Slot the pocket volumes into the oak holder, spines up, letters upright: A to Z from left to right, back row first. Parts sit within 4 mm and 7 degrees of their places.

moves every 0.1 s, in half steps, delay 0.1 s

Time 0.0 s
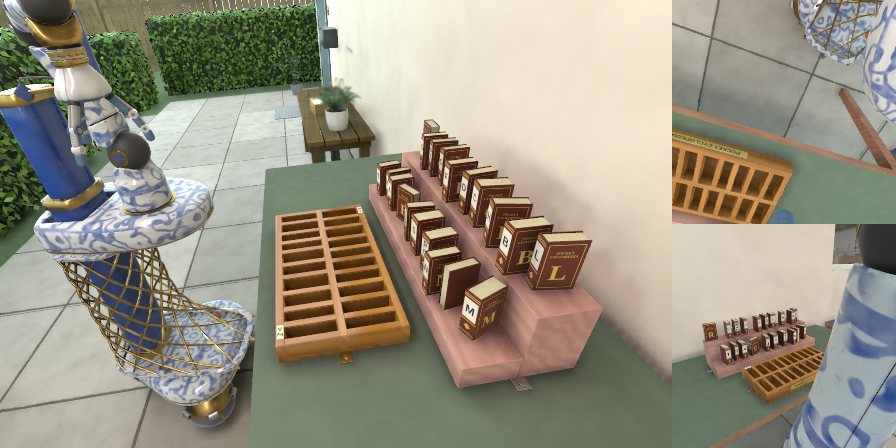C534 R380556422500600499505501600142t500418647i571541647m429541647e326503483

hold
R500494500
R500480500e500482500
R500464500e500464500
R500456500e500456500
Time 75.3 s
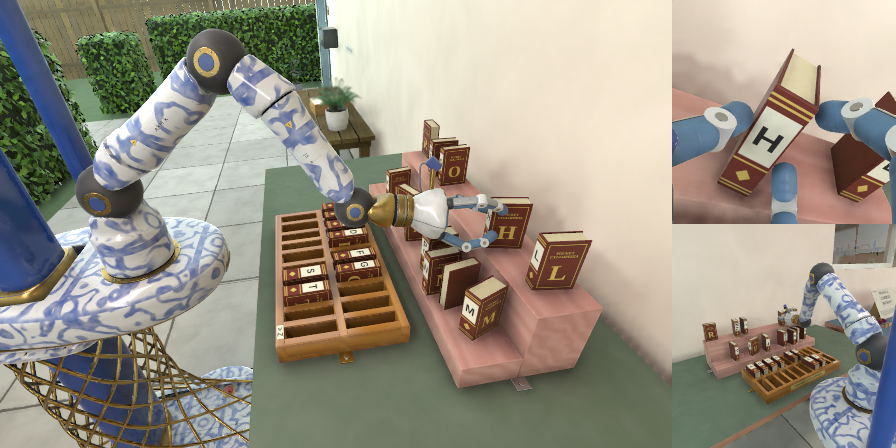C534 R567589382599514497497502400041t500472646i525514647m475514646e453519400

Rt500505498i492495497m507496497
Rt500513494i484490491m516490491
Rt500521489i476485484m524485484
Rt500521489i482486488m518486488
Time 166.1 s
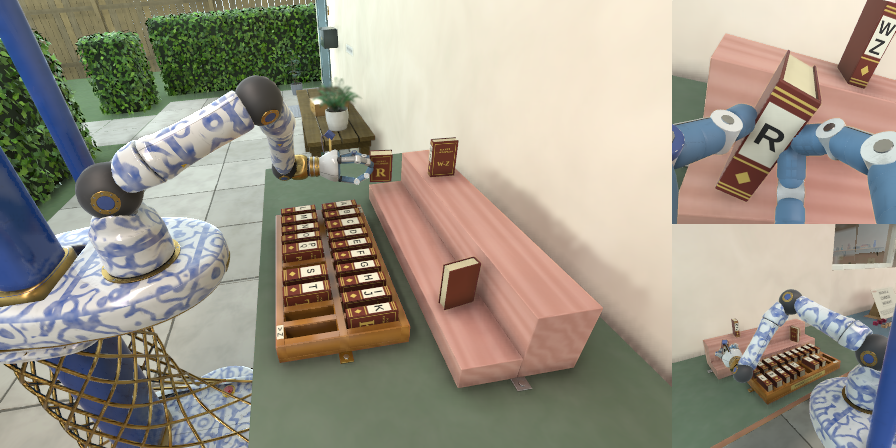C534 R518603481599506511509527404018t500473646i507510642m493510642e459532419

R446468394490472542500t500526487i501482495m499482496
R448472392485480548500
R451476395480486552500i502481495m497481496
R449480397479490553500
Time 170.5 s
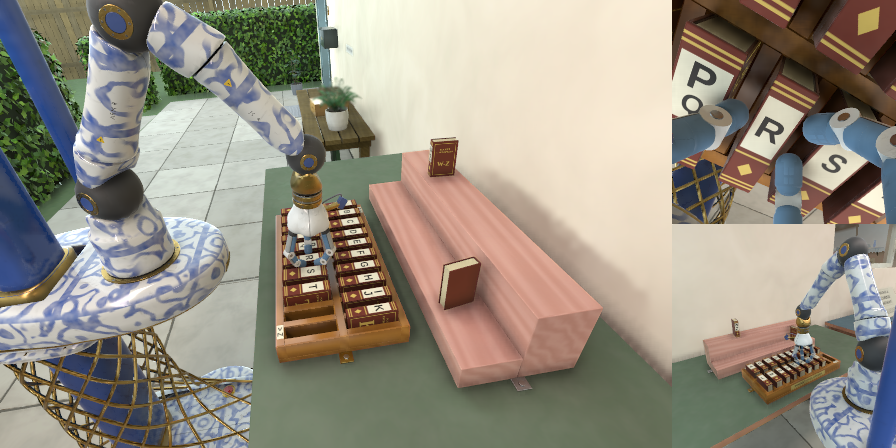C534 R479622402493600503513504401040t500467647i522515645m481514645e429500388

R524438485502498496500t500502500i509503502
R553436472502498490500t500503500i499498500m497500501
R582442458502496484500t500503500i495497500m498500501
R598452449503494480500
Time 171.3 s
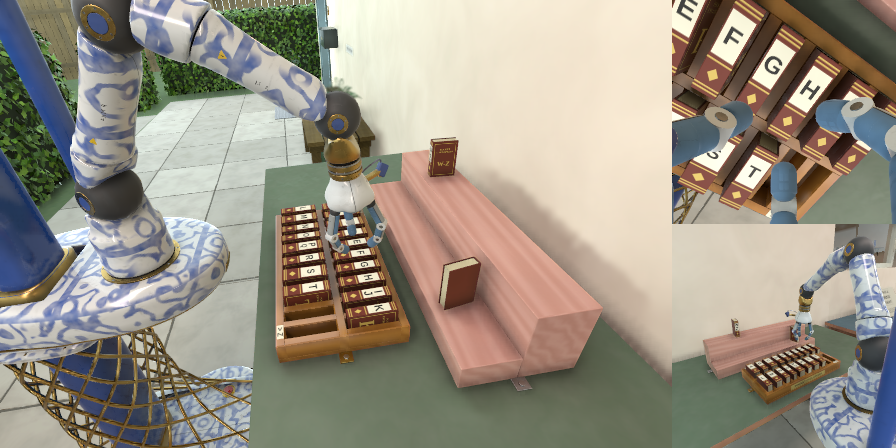C534 R508601387511599506520504402045t500470647i527515647m474515647e429501382

R608480442502494476500
R608484445502494476500
R605490448502494476500
R592498454502494479500
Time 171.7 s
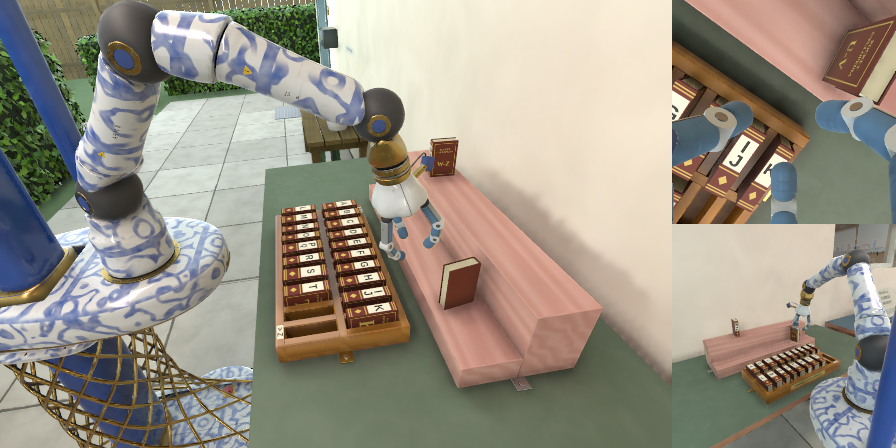C534 R532596375527596509525502403045t500470647i527515647m474515647e439510374

R573504464502494482500
R549510479500496486500
R527514491
hold
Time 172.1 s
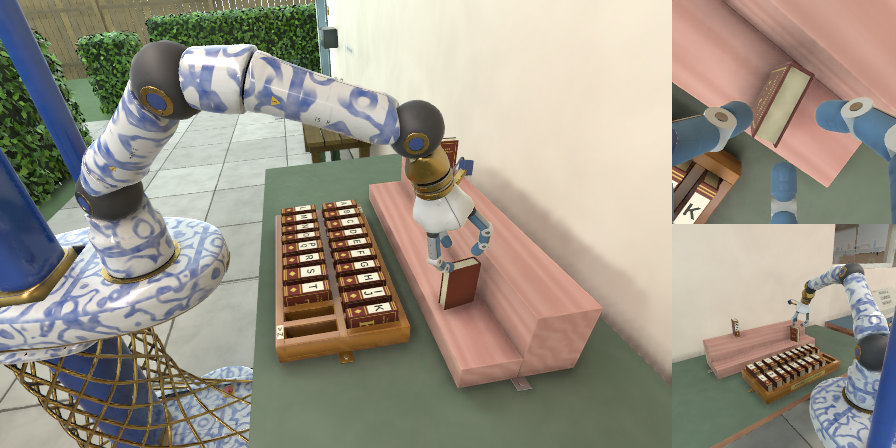C534 R550597366538592512529500404045t500470647i527515647m474515647e447521368

hold
hold
R503514500500502500500
R507530502500504500500
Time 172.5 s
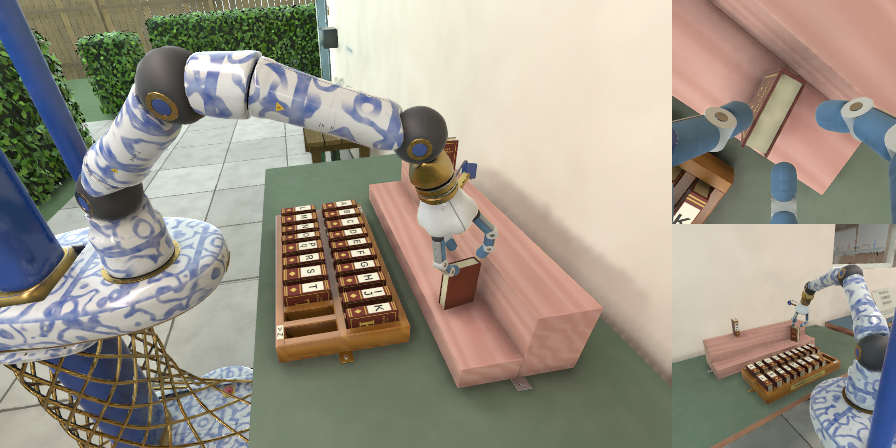C534 R550597366539591512529500404045t500470647i527515647m474515647e447522368

R508540503
R508542503t500503500i497498500m503499500
R507534502t500508500i492495500m508496500
R504522502t500512500i489494500m511494500
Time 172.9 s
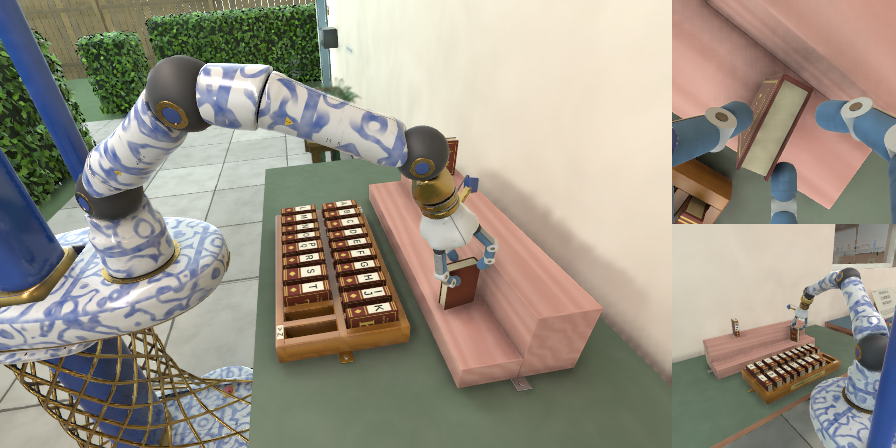C534 R552607367539592511527500404041t500472647i525514647m475514647e451526368

R501510501t500502499i496498498m503498498
Rt500507497i490494495m509494495
Rt500514493i484489490m516489491
Rt500519491i482487489m518488489
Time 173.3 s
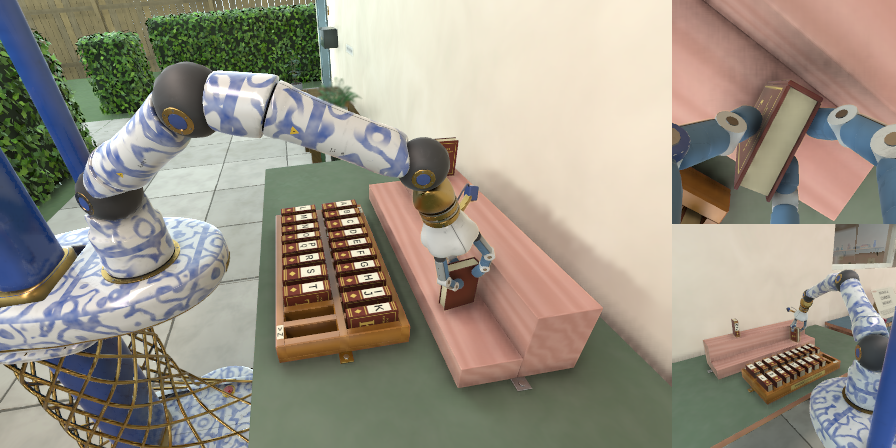C534 R553609367539591511527500404025t500477646i516511645m484511645e451526368

Rt500519491i488488492m512489492
Rt500519492i488489492m511489492
R499498499i490489493m509489494
R499490499497492500500
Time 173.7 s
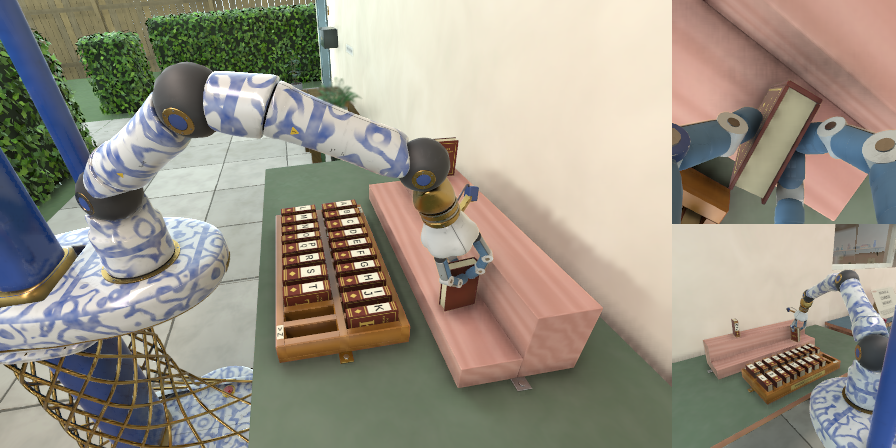C534 R553609367539591511527500404015t500477646i507510642m493510641e451526368

R497482497493482501500
R492480494484466504500t500519491i492488493m508488493
R482480490476448506500e497502491
R471484481469428510500e496504487
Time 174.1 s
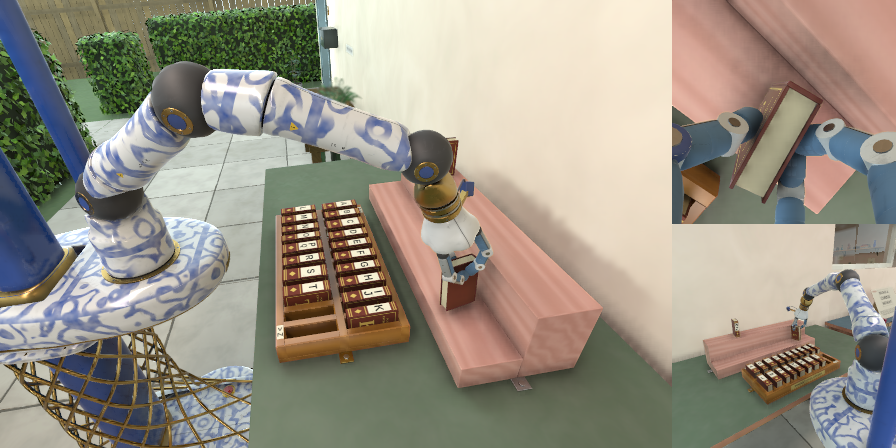C534 R551605366535593510546492412015t500477646i507510642m493510642e450526367

R460488472466414513500
R450496468468406516500
R443498463471404519500i493487493m507487493
R440502460475402521500
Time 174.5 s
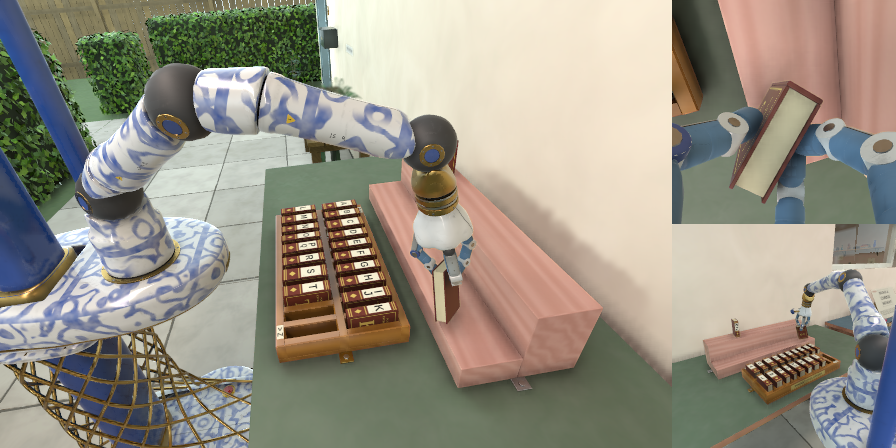C534 R541604359520598504591483462015t500477646i507510642m493510642e448526364

R436506459480402522500
R432512457484400524500
R430514456487400527500e485506470
R430516456492400529500
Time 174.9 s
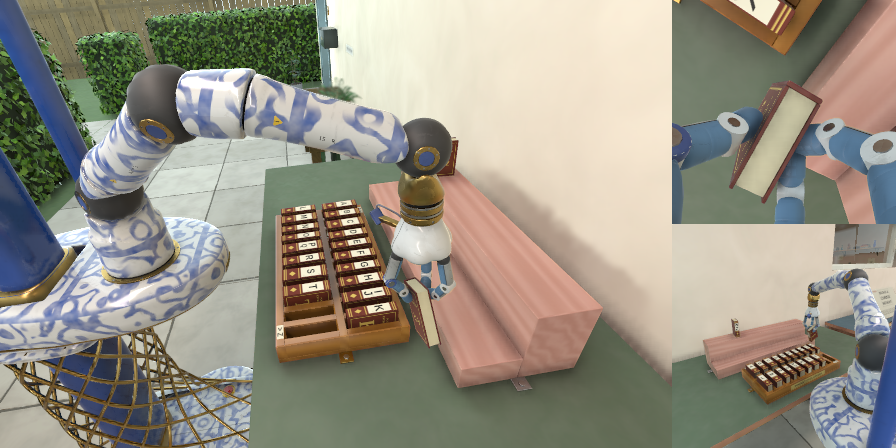C534 R526605350503600497593498537015t500477646i507510642m493509642e445526358

R432518454498402530500i494486493m506486493
R432520457502402531500
R433522459506402533500
R437524460512404536500
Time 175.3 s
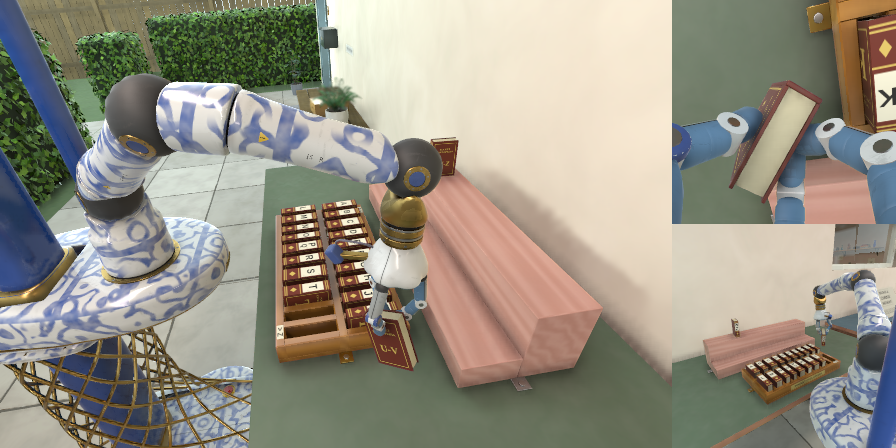C534 R511610340484598491540515590015t500477646i507509642m493509642e442528353

R444526465515410536500
R457528472515422533500e503530480
R469528479515438527500
R481526488509460519500
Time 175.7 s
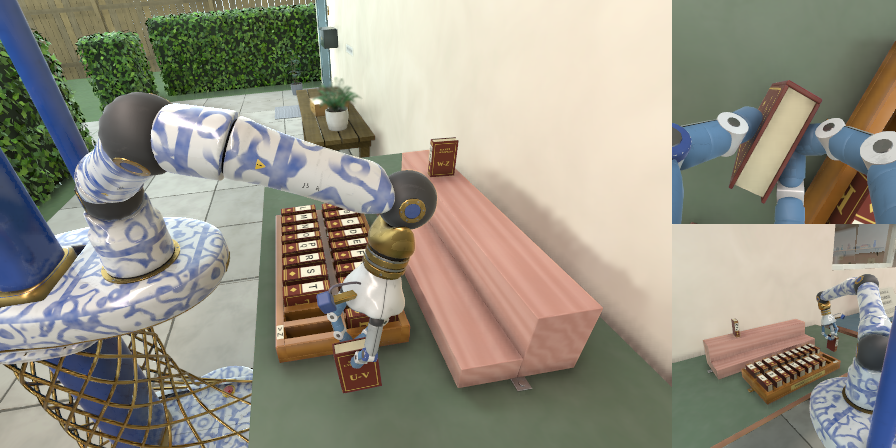C534 R500615333469594486481508598015t500477646i507509642m493509642e442532349

R490522495504480510500i495486494m505486494
R497512500
R500504500500498500500
hold
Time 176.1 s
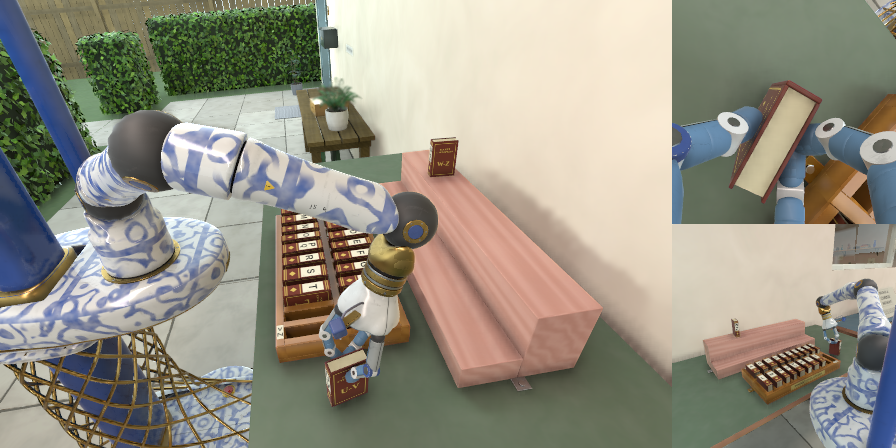C534 R497619331463591484462501592015t500477646i507509642m493509642e443536348

hold
R499502501497500497500
R499504501494500494500
R499506501494502494500i496485494m504485494
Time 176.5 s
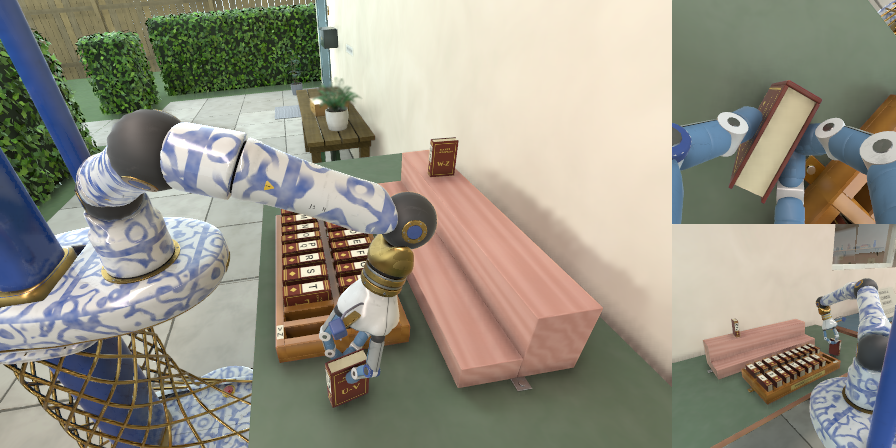C534 R497620331465592482461503592015t500477646i507509642m493509642e442534348

R499508501494502497500
R499508501496500498500
R499508501t500516493i495493496m505493496
R500506500t500506498i499496499m501496499
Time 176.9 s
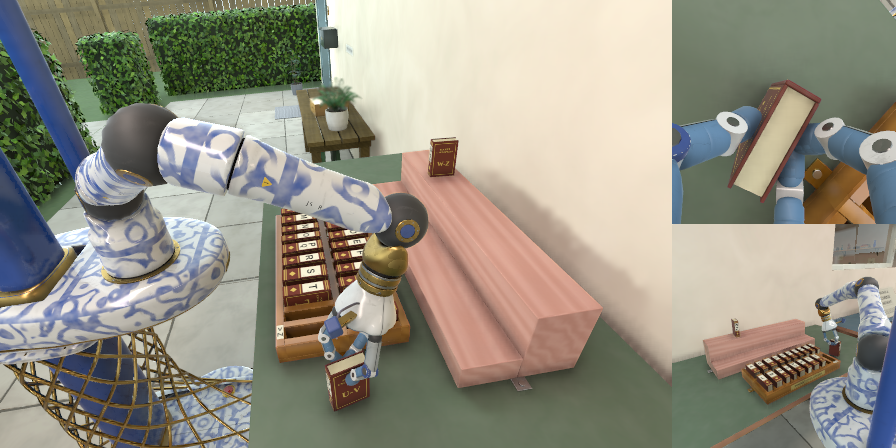C534 R497622331467592479461507592014t500477646i507509642m493509642e442534348

Rt500499500i501500500m499500500
Ri501500500m499500500
Rt500499500i502501500m498501500
Rt500498500i502501500m497501500
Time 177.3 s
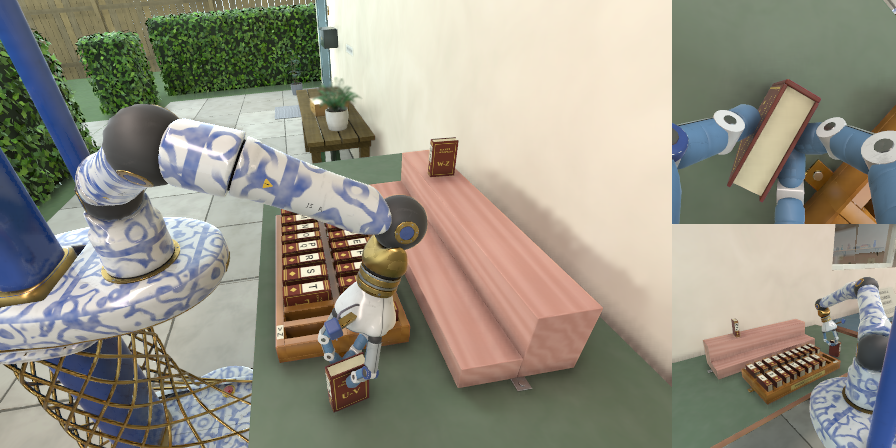C534 R497622331467592479461507592018t500474647i508510642m492510642e442534348

Rt500495499i509504501m491504501
Rt500495500i513504503m488504503
Rt500498500i512503504m488503504
Rt500501500i508501503m491502503
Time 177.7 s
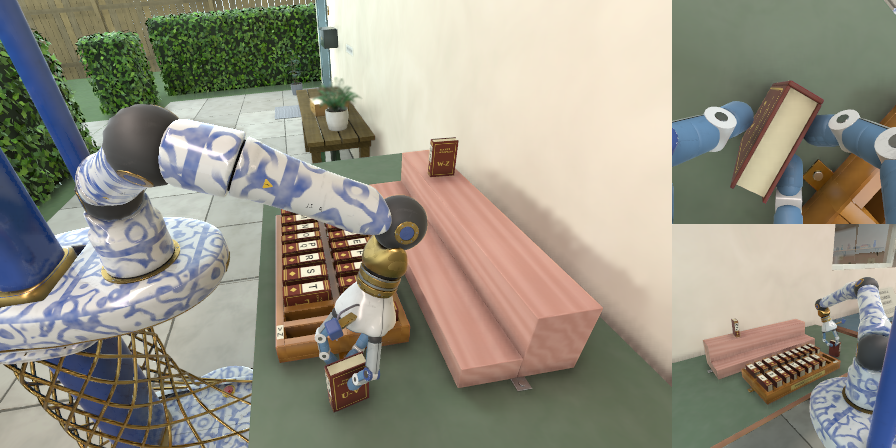C534 R497622331467592479461507592036t500470647i519514645m481514645e442534348

Ri505501502
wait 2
Ri501500500m499500500
R500496500
R503488500i501500500
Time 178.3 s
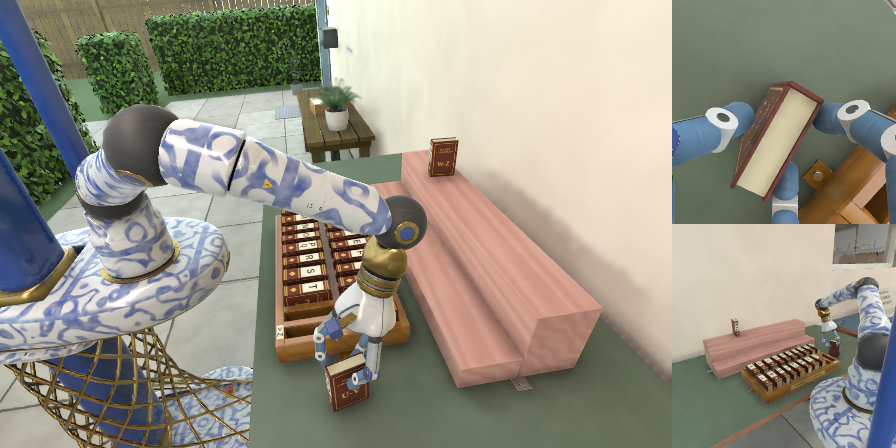C534 R497622331467592479461507592041t500471646i524515647m476515646e442534348

R508474503t500499500i502501500m498500500
R514448506
R515428505503502500500
R499426496514518500500
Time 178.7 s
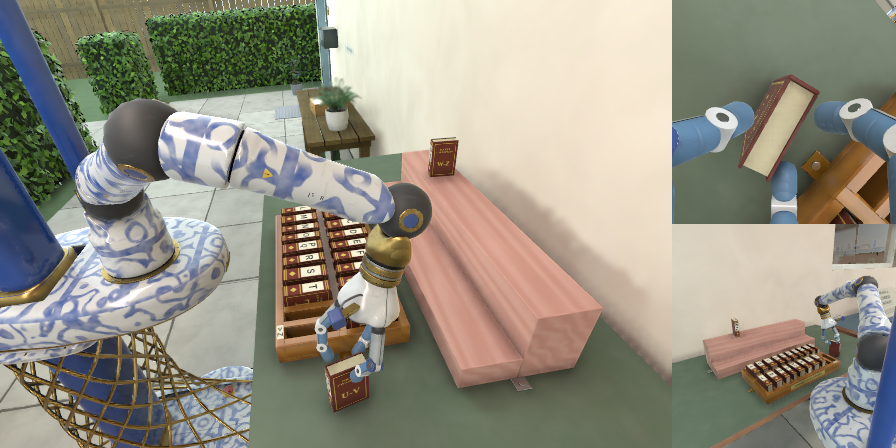C534 R499616332467592479461507592043t500470646i526515647m474515646e443532350

R479438484530536502500
R471462478541552503500e483536456
R471484478547562503500
R471498478548566501500
